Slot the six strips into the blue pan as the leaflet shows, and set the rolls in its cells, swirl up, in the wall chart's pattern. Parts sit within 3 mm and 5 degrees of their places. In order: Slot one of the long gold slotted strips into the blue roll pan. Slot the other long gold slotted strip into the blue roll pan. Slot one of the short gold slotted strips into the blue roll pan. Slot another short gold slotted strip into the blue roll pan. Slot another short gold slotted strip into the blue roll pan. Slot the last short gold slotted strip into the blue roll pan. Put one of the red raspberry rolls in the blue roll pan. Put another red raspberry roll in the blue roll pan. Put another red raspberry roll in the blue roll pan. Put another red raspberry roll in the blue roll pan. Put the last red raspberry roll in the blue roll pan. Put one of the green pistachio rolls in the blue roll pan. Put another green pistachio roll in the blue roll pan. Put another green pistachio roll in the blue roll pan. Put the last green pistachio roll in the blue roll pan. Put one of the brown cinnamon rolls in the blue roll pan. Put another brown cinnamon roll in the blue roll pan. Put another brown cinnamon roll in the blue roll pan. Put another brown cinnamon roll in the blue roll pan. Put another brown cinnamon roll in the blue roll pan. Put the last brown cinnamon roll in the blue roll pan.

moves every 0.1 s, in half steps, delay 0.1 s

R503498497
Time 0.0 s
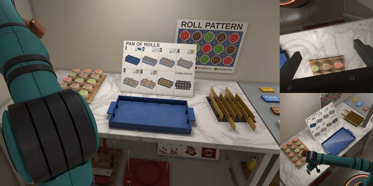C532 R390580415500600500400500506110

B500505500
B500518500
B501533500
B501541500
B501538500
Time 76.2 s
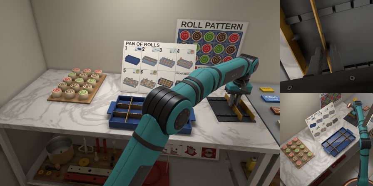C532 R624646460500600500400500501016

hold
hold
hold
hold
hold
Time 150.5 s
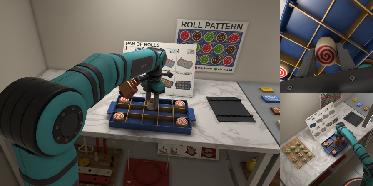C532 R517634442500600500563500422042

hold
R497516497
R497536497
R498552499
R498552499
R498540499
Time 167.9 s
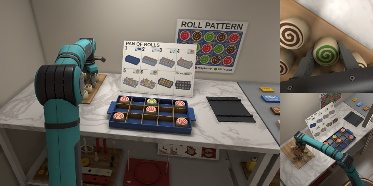C532 R430644508500600500562500422050

hold
R501498498
R501492498500500500497
R501466498
R504434495
R521414484
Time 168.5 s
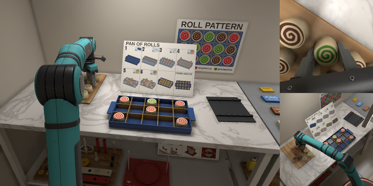C532 R430641508500600500562500422047

R545416467500500500497
R573444449
R591472437
R603494429
R604498428
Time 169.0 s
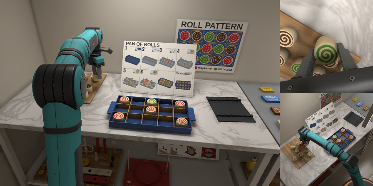C532 R444628499500600500563500422045

R605498426500500500497
R604496428
R604496428
R604496428
R604496428
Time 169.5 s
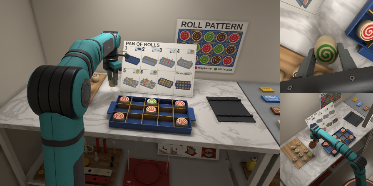C532 R468628483499600500563501422044

R604496428
R604498428500500497500
R604498428500500497497
R604498428
R604496428
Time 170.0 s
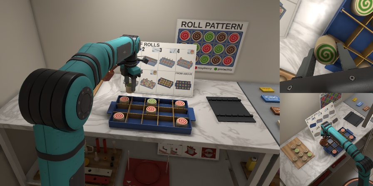C532 R492629467500600500563501422043

R603496429
R603496429
R603496429
R604496428
R601500428
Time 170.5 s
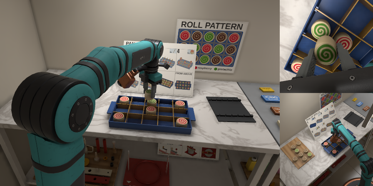C532 R516628452499600501563501422042

R596504431
R575518447
R549532465
R522530482
hold
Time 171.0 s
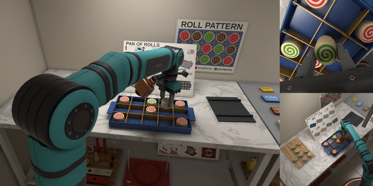C532 R534633440499600500563501422042

hold
hold
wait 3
R496496499
hold
hold
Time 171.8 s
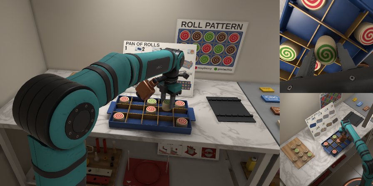C532 R535634440500600500563500422042

hold
R495518496
R494538495
R495554496
R497550497
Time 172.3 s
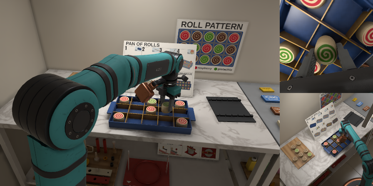C532 R534638439500600500563500422042

R498540499
R498526499
hold
hold
hold
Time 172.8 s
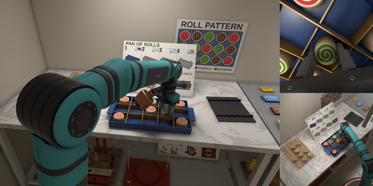C532 R534646439500600500563500422042

R498498499500500500513
R498496499
hold
R497490497
R497466497
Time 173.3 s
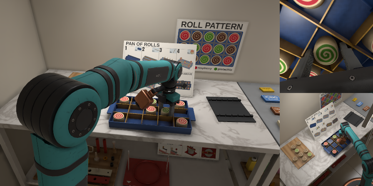C532 R534646439500600500563500422055

R494438501
R477418512
R454418524
R424444541
R404474553
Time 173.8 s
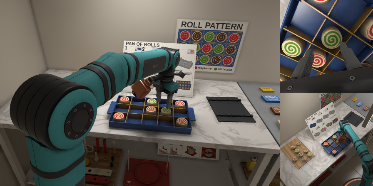C532 R529632442500600500563500422055

R392496564
R390504565
R388504563
R388502563
R388502563
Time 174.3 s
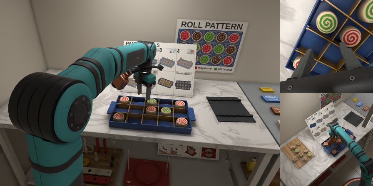C532 R505631456501600500563499422055

R390502565
R390504565
R390504565
R390504565
R388502563
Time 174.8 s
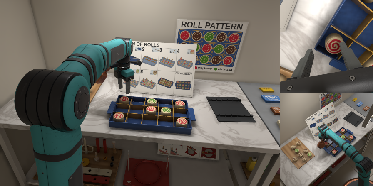C532 R480632471501600500563499422055

R388502563
R390502565
R391504566
R390504565
R390504565
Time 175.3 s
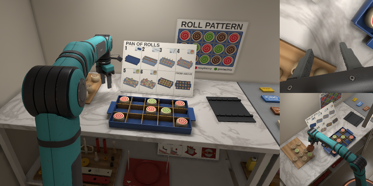C532 R454633485501600500563499422055

R390502565
R392504564
R391502563
R391502563
R394502563
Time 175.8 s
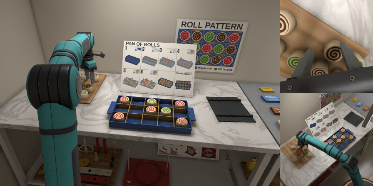C532 R429634499501600500563499422055

R409502554
R429502542
R457498524
hold
hold
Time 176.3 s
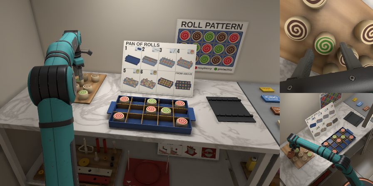C532 R411635510501600500563499422055

hold
hold
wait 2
R504498498
R507498498
hold
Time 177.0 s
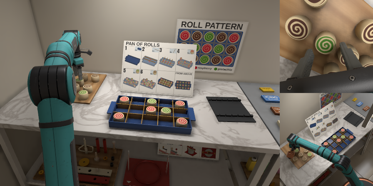C532 R411635510500600500563500422055

hold
hold
R500500500
R502508501
R502522501
R503534500
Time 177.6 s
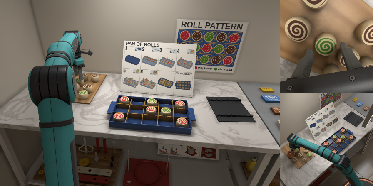C532 R412636510500600500563500422055

R501538498
R501536498
R501524498
hold
hold
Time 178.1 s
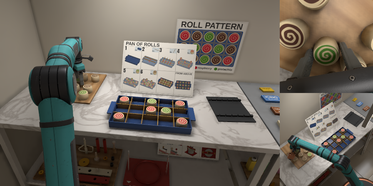C532 R412644510500600500563500422055

hold
R503498497500500500497
hold
R501498498500500500497
R501498498
R501498498500500500497
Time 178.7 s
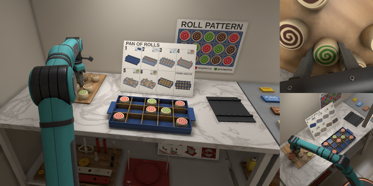C532 R412644510500600500563500422050

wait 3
R501498498502500501497
R501492498
R501462498
R505430494500500500500
R526412478500500500497
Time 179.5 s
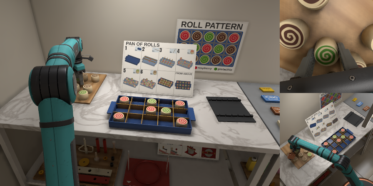C532 R412643510500600500563500422047

R551420457
R579446436
R595474423
R604492418
R606496416500500500497
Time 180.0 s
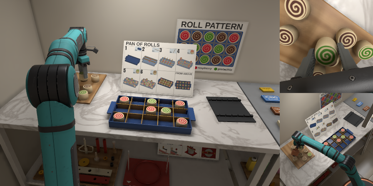C532 R424628501500600500563500422045

R606496416
R607496414
R607496414
R604496415
R604498415
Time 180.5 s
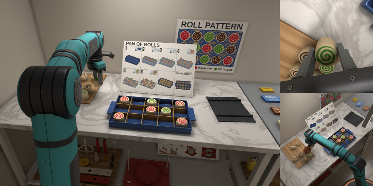C532 R448628482499600501563501422044

R604498415
R606498416498500499497
R606496416
R606496416
R606496416
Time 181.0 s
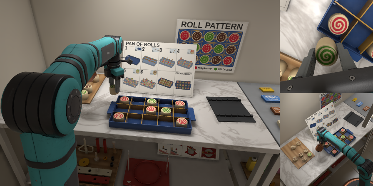C532 R473628464499600500563501422043

R604498415
R599502421
R578520437
R553534458
R525532479
